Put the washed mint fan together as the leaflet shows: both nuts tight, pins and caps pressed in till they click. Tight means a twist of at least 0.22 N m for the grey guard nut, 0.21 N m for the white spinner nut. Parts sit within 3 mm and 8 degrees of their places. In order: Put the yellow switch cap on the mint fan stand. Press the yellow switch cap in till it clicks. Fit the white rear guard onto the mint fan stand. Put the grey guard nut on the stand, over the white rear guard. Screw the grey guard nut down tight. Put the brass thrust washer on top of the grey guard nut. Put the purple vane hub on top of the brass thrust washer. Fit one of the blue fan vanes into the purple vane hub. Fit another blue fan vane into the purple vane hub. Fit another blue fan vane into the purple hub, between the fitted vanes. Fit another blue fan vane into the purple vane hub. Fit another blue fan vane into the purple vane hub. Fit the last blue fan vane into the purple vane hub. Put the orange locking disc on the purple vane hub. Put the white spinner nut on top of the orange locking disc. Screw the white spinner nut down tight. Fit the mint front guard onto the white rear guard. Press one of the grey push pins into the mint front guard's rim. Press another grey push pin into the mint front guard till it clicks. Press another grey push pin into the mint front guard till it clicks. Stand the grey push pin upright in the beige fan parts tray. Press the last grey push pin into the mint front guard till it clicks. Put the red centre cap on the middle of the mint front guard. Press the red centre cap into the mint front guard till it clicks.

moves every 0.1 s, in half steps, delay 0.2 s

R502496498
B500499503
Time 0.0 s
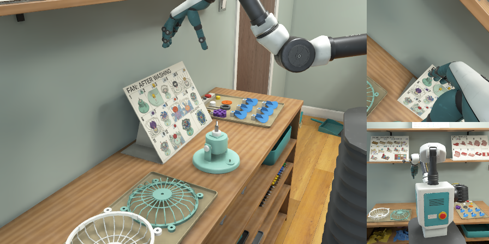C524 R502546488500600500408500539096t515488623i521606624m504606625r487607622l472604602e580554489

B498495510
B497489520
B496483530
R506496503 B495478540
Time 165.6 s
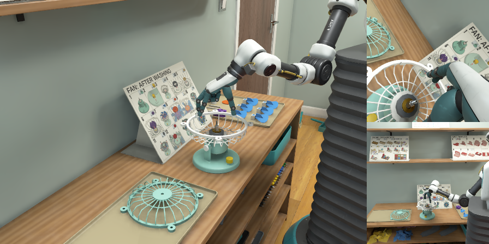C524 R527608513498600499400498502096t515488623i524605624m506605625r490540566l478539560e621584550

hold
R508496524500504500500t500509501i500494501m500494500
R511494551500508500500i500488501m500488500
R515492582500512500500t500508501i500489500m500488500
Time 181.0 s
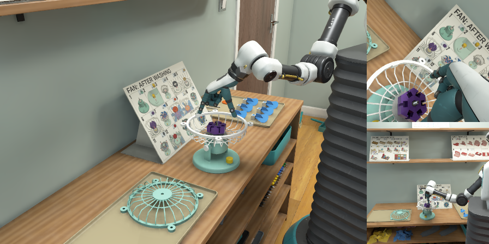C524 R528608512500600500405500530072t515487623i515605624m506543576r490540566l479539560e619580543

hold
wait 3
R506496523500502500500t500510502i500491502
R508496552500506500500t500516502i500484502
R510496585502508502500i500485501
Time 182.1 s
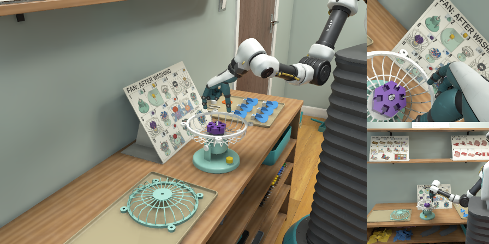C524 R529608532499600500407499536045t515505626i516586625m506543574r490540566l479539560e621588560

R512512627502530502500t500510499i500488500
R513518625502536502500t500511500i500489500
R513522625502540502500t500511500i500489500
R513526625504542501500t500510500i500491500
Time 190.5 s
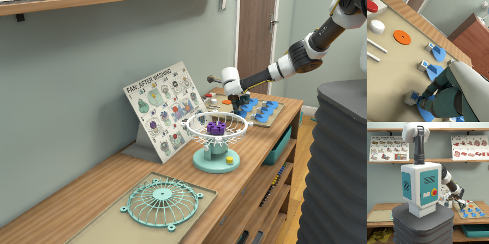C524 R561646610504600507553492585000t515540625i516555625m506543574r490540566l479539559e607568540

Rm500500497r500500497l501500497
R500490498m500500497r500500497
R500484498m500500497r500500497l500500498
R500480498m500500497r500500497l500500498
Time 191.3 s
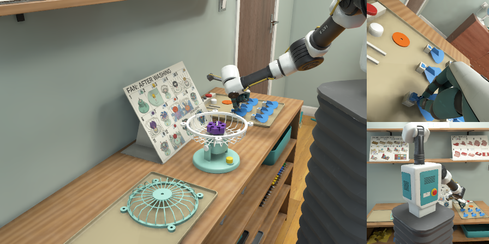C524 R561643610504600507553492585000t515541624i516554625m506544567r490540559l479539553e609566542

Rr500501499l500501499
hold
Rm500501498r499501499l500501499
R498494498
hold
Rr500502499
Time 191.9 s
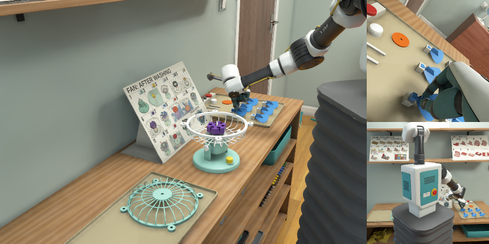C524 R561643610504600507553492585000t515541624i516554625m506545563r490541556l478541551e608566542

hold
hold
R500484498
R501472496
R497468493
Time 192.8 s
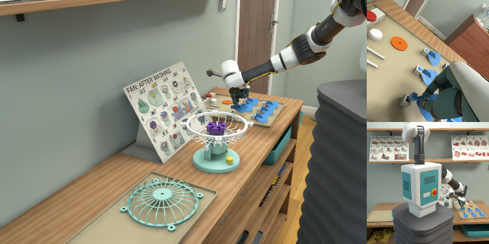C524 R559636608504600508551491586000t515541624i516554625m506545562r490543556l478542551e612560547

R449452427500480500500
R446452420500478500500
R444452418500476500500
R445454416498476500500
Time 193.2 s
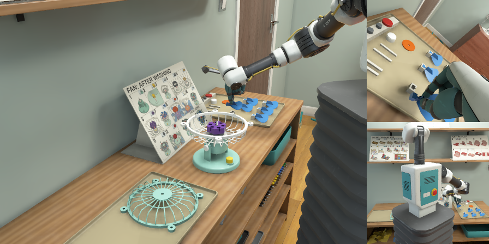C524 R550629596503600509540491591000t515541624i516554625m506545562r490543556l478542551e614556549

R447454416498476500500
R449454417500474500500
R451454415500472500500
R456454412500470500500
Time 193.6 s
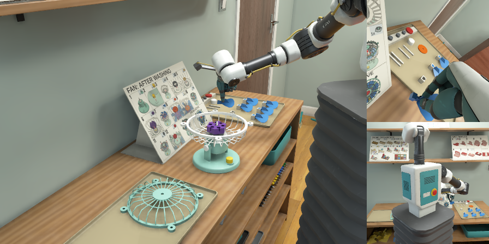C524 R537618577502600509521491597000t515541624i516554625m506545562r490543556l478542551e612560547

R460454409500468500500
R471456407500466500500
R482456405500462500500
R494462403500456500500
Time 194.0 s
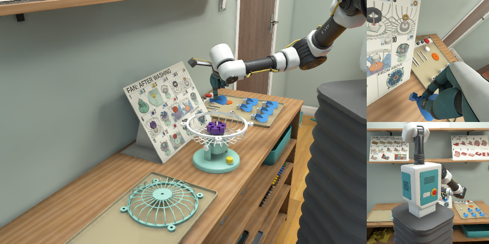C524 R529609558500600509498491600000t515541624i516554625m506545562r490543556l478542551e610570539

R505470401498454498500
R515484403498456498500
R522496406500458500500
R527506413500462502500
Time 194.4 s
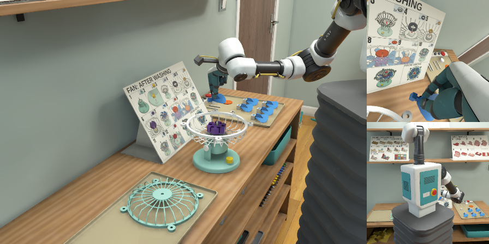C524 R529603538498600508467491594000t515541624i516554625m506545562r490543556l478542551e614578530

R527508422500466500500
R520508437500472500500
R515506454500480500500
R507502475498488500500
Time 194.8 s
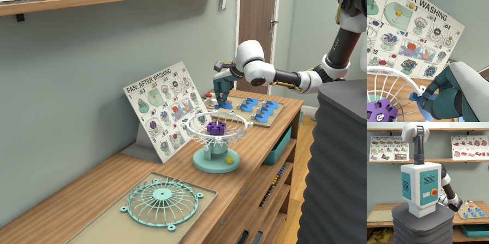C524 R534604524495600508447491584000t515541624i516554625m506545562r490543556l478542551e624588514

hold
hold
hold
hold
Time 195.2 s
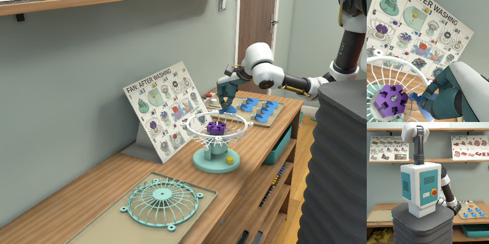C524 R535605520495600507440491580000t515541624i516554625m506545562r490543556l478542551e626589512

hold
R499500496
R497500495
R497500495
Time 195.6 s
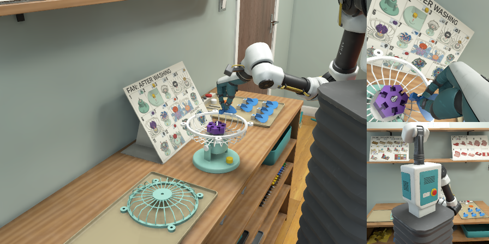C524 R535605520495600507441491580000t515541624i516554625m506545562r490543556l478542551e626589512

hold
hold
hold
R501508494502500500500
R502520490
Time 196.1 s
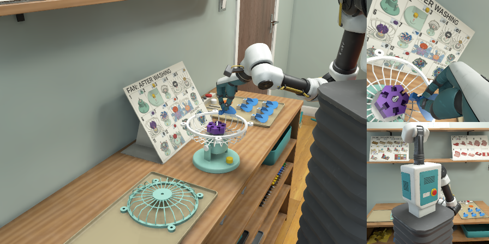C524 R535605519495600507441491580000t515541624i516554625m506545562r490543556l478542551e626589511

R502532492
R501532496
R500522498
Rt502512496
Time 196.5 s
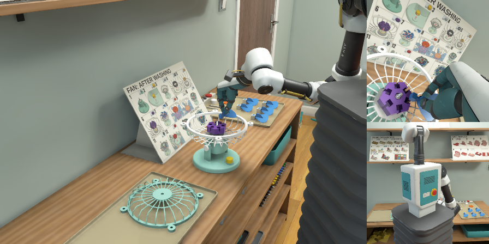C524 R535611519495600508441491580000t515541624i516554625m506545562r490543556l478542551e628591507

hold
hold
hold
R498500498
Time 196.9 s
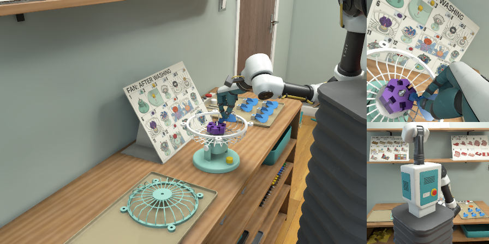C524 R536613519495600508441491580000t515541624i516554625m506545562r490543556l478542551e629591506

R496504499500498500500
R496504499
R498504500
R498502498
R498502498
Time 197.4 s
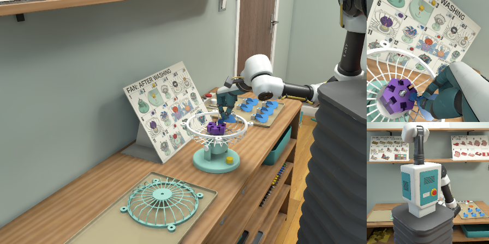C524 R535614519495600507440491579000t515541624i516554625m506545562r490543556l478542551e629590507

hold
R500500498
hold
hold
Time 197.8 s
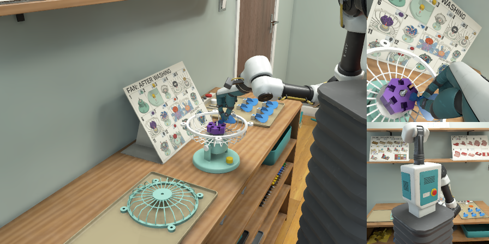C524 R535614519495600507440491579000t515541624i516554625m506545562r490543556l478542551e629590507

hold
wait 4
R496498497
R494498499
R496500497500502500500
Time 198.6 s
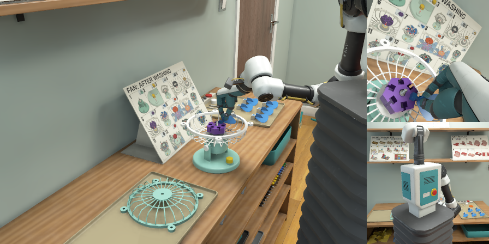C524 R535614519495600507440491579000t515541624i516554625m506545562r490543556l478542551e629590507

R499502496
R499504496500504500500
R499506496500504500500
R498506498
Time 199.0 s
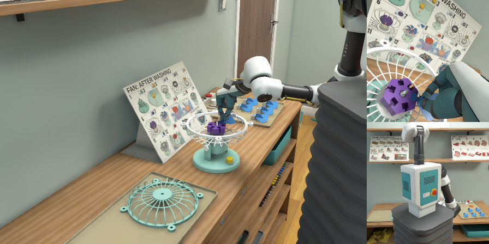C524 R535615519495600507441491580000t515541624i516554625m506545562r490543556l478542551e629591506

R498506498
hold
hold
hold
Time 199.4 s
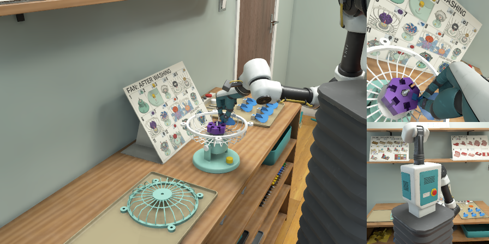C524 R535617519495600507442491581000t515541624i516554625m506545562r490543556l478542551e629591505

Rt502506498i501494498
Rt501500500i500499500
Rt500498500i500502500
Rt500496500i500504500
hold
Rt500497500m500500501
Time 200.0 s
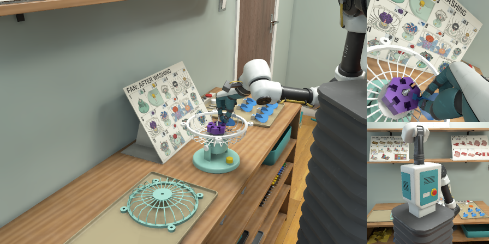C524 R535617519495600507442491581000t514539624i516557625m506545562r490543556l478542551e629591505

Rt500497500m500500502r500499502l500499501
Rm500499507r500498506l501498505
R500492498m500497506r500498504l500499504
R500482498m500499507r500499506l500499503
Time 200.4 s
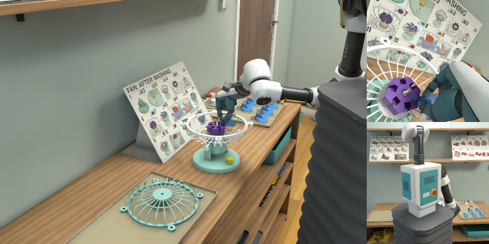C524 R535617519495600507442491581002t514535624i516559625m506544565r490542558l478540553e629591505

R500474498m500500505r500499505l501498503
R498472500500502500500m500501504l501499503
R497472514500508500500r500500502
R495472536500516500500r500500501l500500501
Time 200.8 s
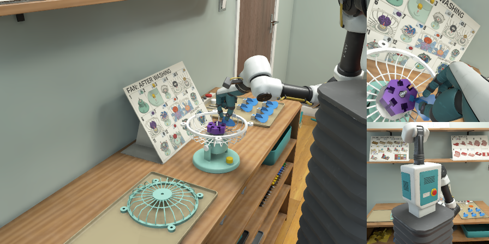C524 R535612519495600507443491582001t514535624i516559625m507543573r490540565l479538558e628591506

R492474564500528498500l500500501
R489476590500540498500
R490486606500550500500l500501501
R495500611500554500500i499500500
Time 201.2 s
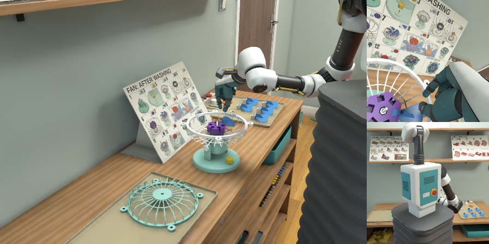C524 R533607535497600508463491592002t514535624i516559625m507543574r490540566l478539559e621583524

R501520610500554500500
R506538607502554500500
R509554600502552500500
R515566592502546500500
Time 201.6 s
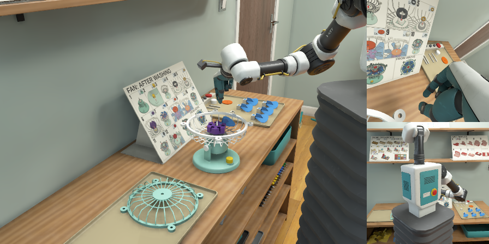C524 R534614558500600509501491600002t514535624i516559625m507543574r490540566l478539560e615568540

R519570579500536500500
R522570567500526500500
R520560553502518500500
R517546538502512500500
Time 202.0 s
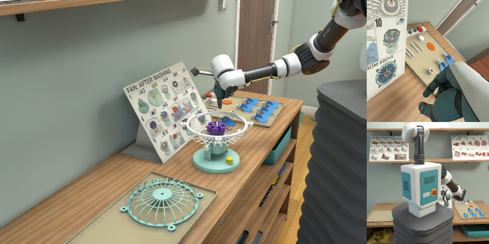C524 R538627574502600508524492597002t514535624i516559625m507543574r490540566l478539560e612570539

R510528522502506500500
R504510509
R502500498500500500500
R501498496
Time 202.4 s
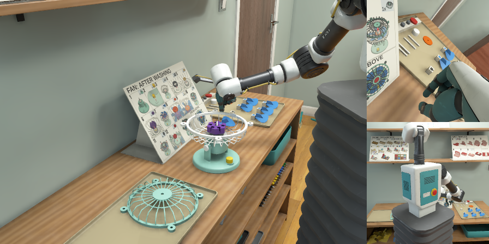C524 R540634580502600509530491595002t514535624i516559625m507543574r490540566l478539560e611572537

hold
B499498497
B496493487
B491485474
